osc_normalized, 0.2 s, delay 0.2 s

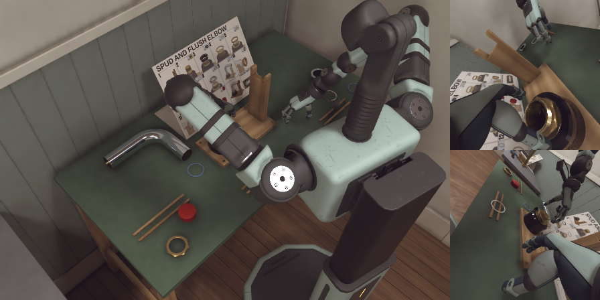R 417 -157 875, -1 0 -100, 34 94 0, 68, tips 13 -1 104, 20 79 106, 5 79 105, -8 34 55. L 507 93 907, 2 2 -100, -49 87 1, 81, tips 12 9 103, 20 -89 104, 5 -89 105, -8 -34 55. Base. Camera -351 591 2013, 54 -31 -79, -50 -86 0

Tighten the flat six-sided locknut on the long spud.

[0.000, 0.000, 0.000, 0.000, 0.000, 0.000, -0.68, 0.000, 0.000, 0.000, 0.000, 0.000, 0.000, 0.000, 0.000, 0.000, 0.000, 0.000, 0.000, 0.002, 0.001, -0.001, 0.000, 0.000, 0.000, -1.00, 0.000, 0.000, 0.000, 0.000, 0.000, 0.000, 0.000, 0.000, 0.000, 0.000, 0.000, 0.000, 0.000, 0.000, 0.000]
